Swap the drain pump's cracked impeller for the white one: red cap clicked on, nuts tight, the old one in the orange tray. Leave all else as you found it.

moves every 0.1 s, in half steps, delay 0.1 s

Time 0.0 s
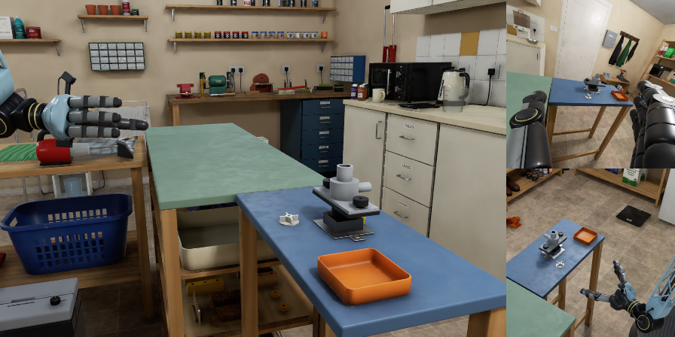C515 R427536473600506495496477403152t500408676i530590678m500590678r470590678e359432419

hold
Ri500503499r500503499
Ri500513494r500513494
Ri500520490r500520490
Ri500528483r500528483
Ri500522485r500522485
Ri500512490r500512490
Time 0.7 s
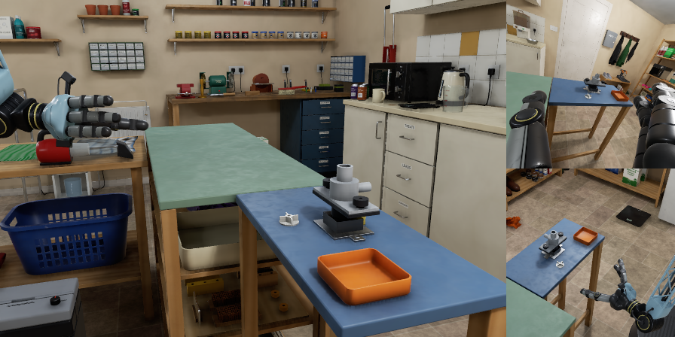C515 R427536473600506495496477403152t500407676i530615665m500590678r470615665e359432419

Ri500506494r500506494
Ri500504496r500504496
Ri500505495r500505495
R506500498511500502500t500504500m500497500
R515500494525502504500t500507500m500493500
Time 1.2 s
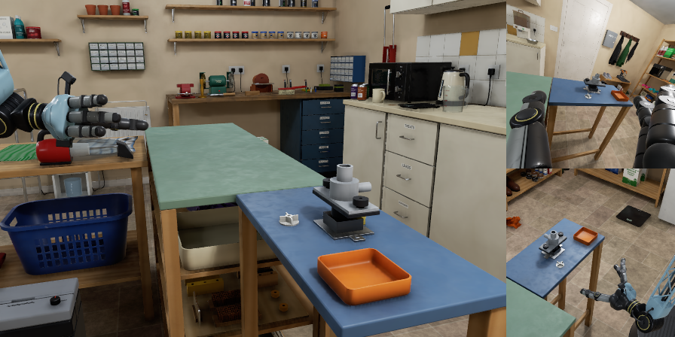C515 R427536473600507495496478403152t500407676i530620661m500590678r470620661e359432419

R530500487546504508500t500510500m500490500
R543500483568504512500t500511500m500490500
R550500483580508513500t500510499m500490499e494468472
R550500483581510515500t500508499m500490499e471474467
R547502483581512515500t500506499m500489499e482472469
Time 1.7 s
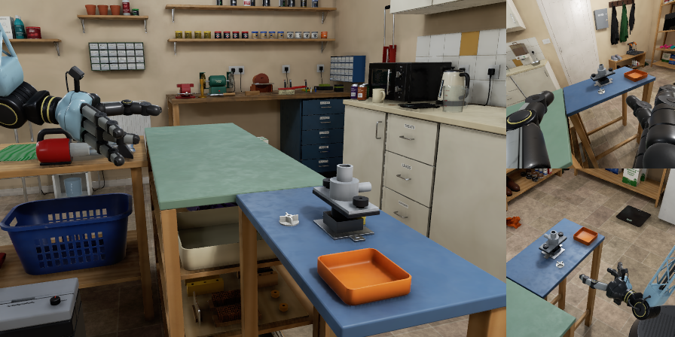C515 R437537470598517497491532406129t500422676i530619662m500575678r470619662e360426415

R549500482582514517500t500506500m500489500e496470471
R556500481581518519500t500507500m500489500e487474470
R553500481581520519500t500508500m500489500e490476473
R549500482581524519500t500508500m500489500e495478476
R553502481580526521500t500509500m500489500e502478479
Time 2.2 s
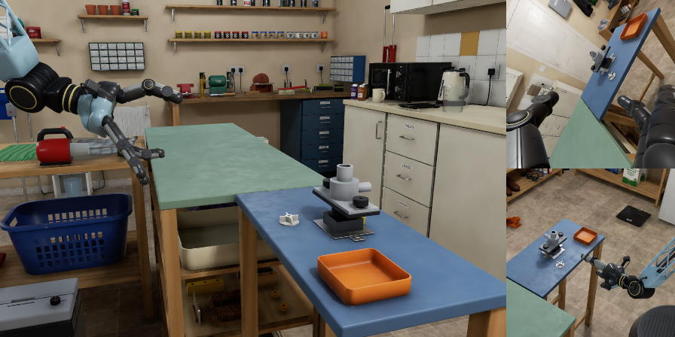C515 R452538465594534501469588464101t500432676i530619662m500556678r470619662e356419406

R553502481580528521500t500509500m500488500
R551500482578530522500t500509500m500488500
R554500482578532522500t500509500m500489500
R555502480578536522500t500509500m500495500
R555502480578540525500t500509500m500496500
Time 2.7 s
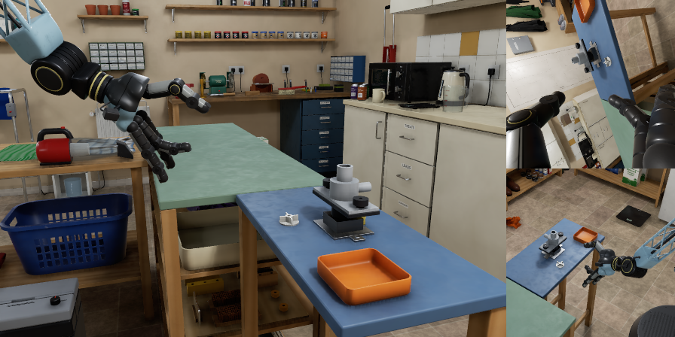C515 R464539460588547505455582535075t500443676i530619662m500541678r470619662e359415403

R556502481576542526500t500509500
R557502480576544526500t500510500e516488495
R556502481573548525500t500501500e516492498
R555500480572550526500t500507499i500504497m500486498r500504497
R557500480570552528500t500501500i500505495m500499500r500505495
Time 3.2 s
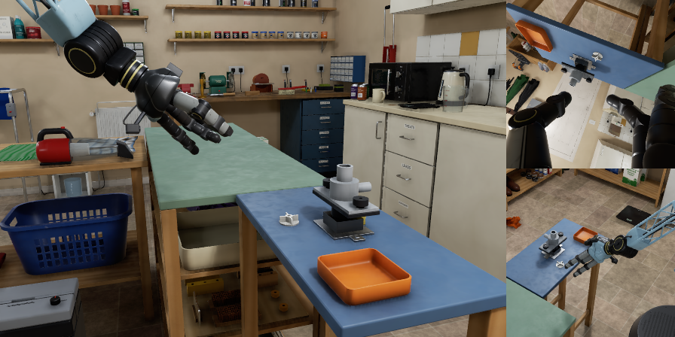C515 R479540455579561508471525592063t500453676i530619662m500539678r470619662e363412402

R557502480567554527500t500505500i500505495
R556502481566556528500t500504500r500503497
R556502481563558528500
R557502480560558528500
R556502481557558530500
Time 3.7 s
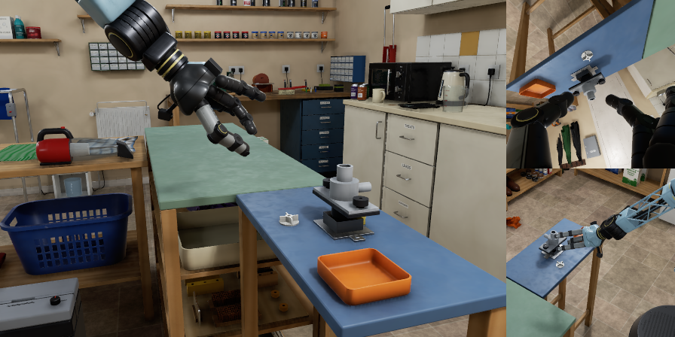C515 R494541450568573511524464590056t500458676i530624657m500538678r470625657e375409402

R550502483551556529500
R549500482546554526500e587472473
R545500484543552525500e577480476
R544502485542554526500e580482473
R547502483540556527500e583484468
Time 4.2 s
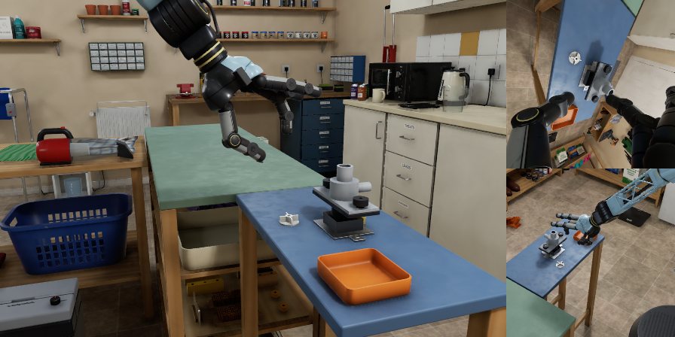C515 R506542446556582515571444542056t500459676i530625657m500538678r470625657e397402396

R549502482537556527500e577488470
R544502485535556527500e571492475
R545502487535558527500e570494473
R550502483537564530500e573496474
R553502481537568530500e573500474
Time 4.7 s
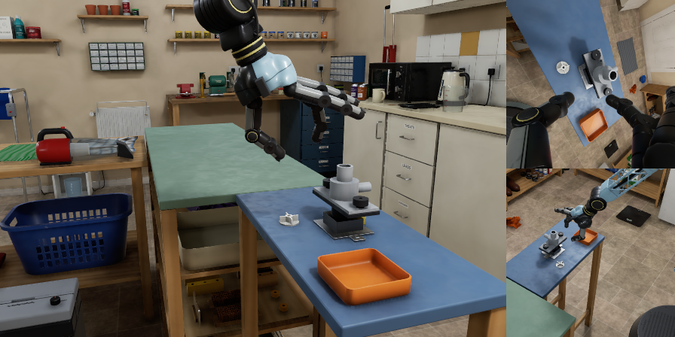C515 R520543441542589517588463471056t500459676i530625657m500538678r470625657e420400389

R551504482533568531500e566506481
R547504483529564529500e554510490
R538502487522550523500e539510496
R527500490516538518500
R521502492511528514500
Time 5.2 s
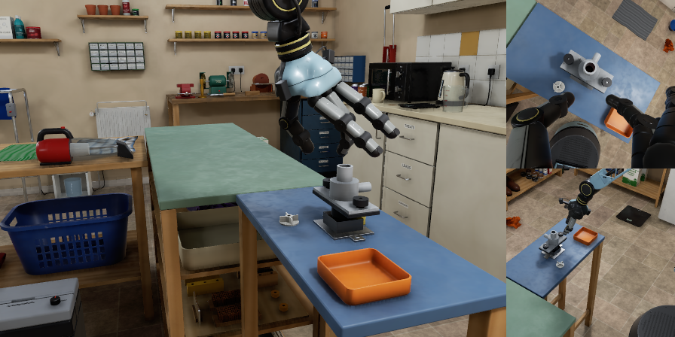C515 R530544437531593519567493426056t500459676i530625657m500538678r470625657e431402387

R516500495507520510500
R509500496504510505500
hold
hold
hold
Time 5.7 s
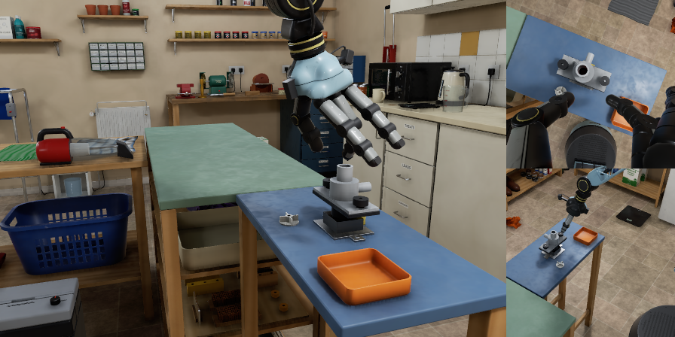C515 R533544436528594520557500418056t500459676i530625657m500538678r470625657e434403387

R513512498494490505500t500502500m500499500
R526526495487476512500t500503500i500499501m500496500r500499501
R545546494479462518500t500508499i500496503m500488498r500495505
R554556492473454525500t500501500i500500501m500499500r500501500
R552556494475458523500i500501499r500501499
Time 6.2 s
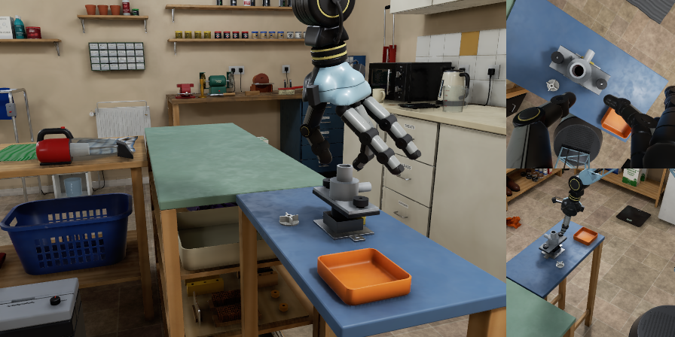C515 R539551435515598513573497432045t500463675i530623658m500531677r470623659e443409390

R544548495479464518500m500506501
R526534495487476512500
R515522497493486508500r500503497
R508510497497494502500r500504496
R503502498
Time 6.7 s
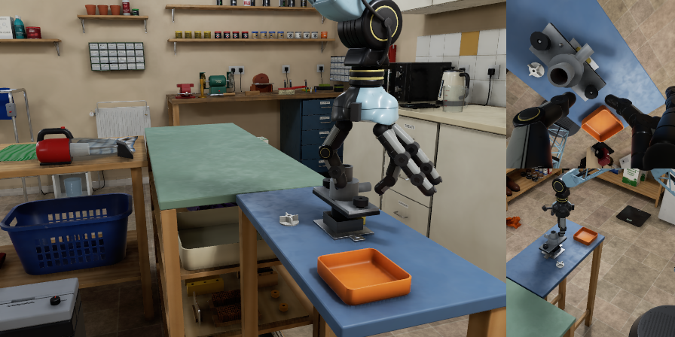C515 R547561434500600500588500452052t500461676i530624657m500536678r470621660e459425397

hold
Rr500505496
R500502500t500501500m500499500r500503497
R500512503t500505500m500496500
R500522503
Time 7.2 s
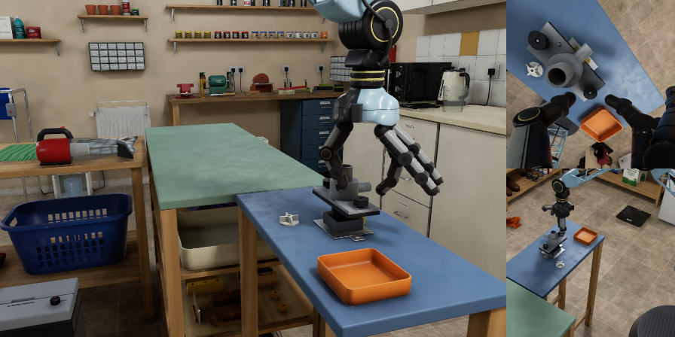C515 R547561433500600500588500452051t500462676i530624657m500536678r470624657e460426397

R501526502t500505500m500496500
R500522500t500505500m500496500
R500516500t500505500m500496500
R500510500t500505500m500496500
Rt500505500m500496500
